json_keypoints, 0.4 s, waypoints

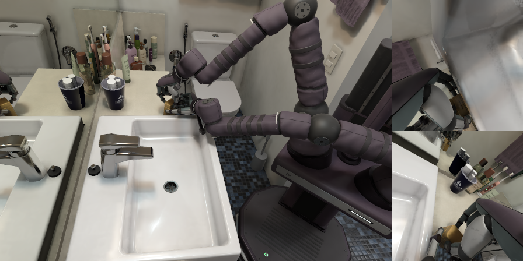R 260 -703 76, -12 3 -99, 23 -97 -5, 17, tips 20 14 140, 14 56 140, 7 37 65, -10 36 58, -23 36 51. L 249 -691 48, 30 -87 -40, 95 21 24, 44, tips 15 -8 140, 24 -67 141, 6 -66 141, -8 -32 67, -22 -32 60. Camera 920 -122 741, -62 -40 -68, -61 78 10
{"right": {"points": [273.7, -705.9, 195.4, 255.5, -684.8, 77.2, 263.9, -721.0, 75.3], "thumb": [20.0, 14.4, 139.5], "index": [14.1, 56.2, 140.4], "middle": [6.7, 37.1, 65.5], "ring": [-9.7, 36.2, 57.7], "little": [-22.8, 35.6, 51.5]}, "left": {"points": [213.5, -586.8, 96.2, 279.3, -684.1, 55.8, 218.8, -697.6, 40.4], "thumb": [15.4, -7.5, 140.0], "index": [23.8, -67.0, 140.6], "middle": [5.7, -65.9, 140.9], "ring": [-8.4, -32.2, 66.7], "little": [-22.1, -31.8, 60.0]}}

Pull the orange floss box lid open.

{"right": {"points": [276.1, -711.8, 195.0, 258.0, -693.1, 77.3, 262.8, -714.8, 75.2], "thumb": [16.1, 51.4, 129.5], "index": [21.0, 21.0, 121.3], "middle": [6.8, 36.3, 66.2], "ring": [-9.8, 36.3, 57.8], "little": [-22.8, 35.6, 51.4]}, "left": {"points": [213.2, -586.8, 90.7, 271.6, -685.7, 48.5, 225.9, -696.0, 36.8], "thumb": [17.4, -44.2, 132.0], "index": [20.5, -45.1, 133.7], "middle": [5.8, -42.8, 131.9], "ring": [-8.5, -33.8, 61.1], "little": [-22.2, -33.4, 54.9]}}
